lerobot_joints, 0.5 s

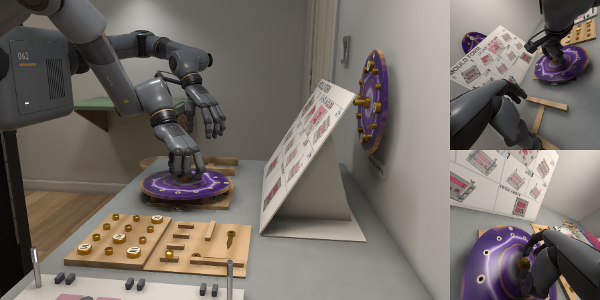R joints 109 43 -119 121 68 -75 145, 528 -82 30, 0 -1 -100, 74 -67 1, 14, tips 16 25 108, 26 66 109, 6 45 63, -14 43 57. L joints 67 87 -70 115 -89 43 -173, 507 157 100, -1 0 -100, -80 60 0, 82, tips 17 3 124, 28 -96 124, 6 -96 125, -17 -96 121. Torso joints 625. Base. Camera 764 -876 313, -17 95 -25, 98 18 0
{"right_j1.pos": 109.4, "right_j2.pos": 42.9, "right_j3.pos": -119.5, "right_j4.pos": 120.8, "right_j5.pos": 67.7, "right_j6.pos": -75.4, "right_j7.pos": 145.5, "right_grip.pos": 15, "right_thumb_x.pos": 15.8, "right_thumb_y.pos": 24.8, "right_thumb_z.pos": 107.6, "right_index_x.pos": 25.7, "right_index_y.pos": 66.1, "right_index_z.pos": 108.9, "right_middle_x.pos": 5.6, "right_middle_y.pos": 45.0, "right_middle_z.pos": 63.0, "right_ring_x.pos": -13.6, "right_ring_y.pos": 42.8, "right_ring_z.pos": 56.7, "left_j1.pos": 66.6, "left_j2.pos": 87.2, "left_j3.pos": -69.8, "left_j4.pos": 114.7, "left_j5.pos": -89.3, "left_j6.pos": 43.1, "left_j7.pos": -172.8, "left_grip.pos": 86, "left_thumb_x.pos": 17.1, "left_thumb_y.pos": 2.9, "left_thumb_z.pos": 123.6, "left_index_x.pos": 28.1, "left_index_y.pos": -95.7, "left_index_z.pos": 124.5, "left_middle_x.pos": 5.6, "left_middle_y.pos": -95.7, "left_middle_z.pos": 124.7, "left_ring_x.pos": -17.0, "left_ring_y.pos": -96.1, "left_ring_z.pos": 121.0, "t1.pos": 625.2, "forward.pos": 0.0, "left.pos": 0.0, "turn_left.pos": 0.0}

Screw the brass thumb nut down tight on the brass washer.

{"right_j1.pos": 109.5, "right_j2.pos": 61.0, "right_j3.pos": -132.1, "right_j4.pos": 124.8, "right_j5.pos": 30.4, "right_j6.pos": -32.1, "right_j7.pos": 99.8, "right_grip.pos": 15, "right_thumb_x.pos": 17.0, "right_thumb_y.pos": 25.1, "right_thumb_z.pos": 107.5, "right_index_x.pos": 25.7, "right_index_y.pos": 67.2, "right_index_z.pos": 108.9, "right_middle_x.pos": 5.6, "right_middle_y.pos": 44.4, "right_middle_z.pos": 68.5, "right_ring_x.pos": -13.6, "right_ring_y.pos": 41.3, "right_ring_z.pos": 61.7, "left_j1.pos": 66.5, "left_j2.pos": 87.3, "left_j3.pos": -69.8, "left_j4.pos": 114.7, "left_j5.pos": -89.2, "left_j6.pos": 43.0, "left_j7.pos": -173.0, "left_grip.pos": 86, "left_thumb_x.pos": 17.0, "left_thumb_y.pos": 2.1, "left_thumb_z.pos": 123.8, "left_index_x.pos": 28.0, "left_index_y.pos": -95.9, "left_index_z.pos": 124.5, "left_middle_x.pos": 5.6, "left_middle_y.pos": -95.9, "left_middle_z.pos": 124.7, "left_ring_x.pos": -17.1, "left_ring_y.pos": -95.9, "left_ring_z.pos": 121.0, "t1.pos": 625.4, "forward.pos": 0.0, "left.pos": 0.0, "turn_left.pos": -0.1}
